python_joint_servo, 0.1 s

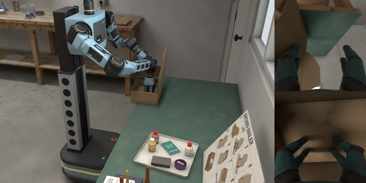R joints 58 15 -85 80 60 -80 -24, 448 -20 777, 0 0 -100, 1 100 0, 61, tips 18 -39 131, 19 39 131, -19 38 131, -19 -39 131. L joints -3 42 -34 140 -4 -86 -36, 413 196 892, 67 10 -73, -9 99 5, 105, tips 19 65 132, 19 -57 134, -19 -65 131, -19 64 132. Torso joints 713. Base. Camera 767 -1583 1619, -22 86 -46, 97 25 1
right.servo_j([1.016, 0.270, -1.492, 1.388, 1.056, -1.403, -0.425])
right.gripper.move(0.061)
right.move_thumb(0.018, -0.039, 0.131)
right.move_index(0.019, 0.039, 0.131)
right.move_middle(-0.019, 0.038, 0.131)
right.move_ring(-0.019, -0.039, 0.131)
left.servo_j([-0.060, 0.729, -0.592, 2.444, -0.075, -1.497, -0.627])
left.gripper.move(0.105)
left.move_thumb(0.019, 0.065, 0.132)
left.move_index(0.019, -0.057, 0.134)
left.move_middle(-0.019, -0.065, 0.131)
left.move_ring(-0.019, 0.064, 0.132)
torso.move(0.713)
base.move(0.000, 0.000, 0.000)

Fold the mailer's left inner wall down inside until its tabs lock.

right.servo_j([1.008, 0.269, -1.497, 1.373, 1.053, -1.390, -0.433])
right.gripper.move(0.054)
right.move_thumb(0.018, -0.038, 0.131)
right.move_index(0.019, 0.035, 0.131)
right.move_middle(-0.019, 0.035, 0.131)
right.move_ring(-0.019, -0.035, 0.131)
left.servo_j([0.183, 0.575, -0.531, 2.297, 0.334, -1.765, -0.786])
left.gripper.move(0.059)
left.move_thumb(0.019, 0.039, 0.136)
left.move_index(0.019, -0.023, 0.136)
left.move_middle(-0.019, -0.024, 0.135)
left.move_ring(-0.019, 0.024, 0.136)
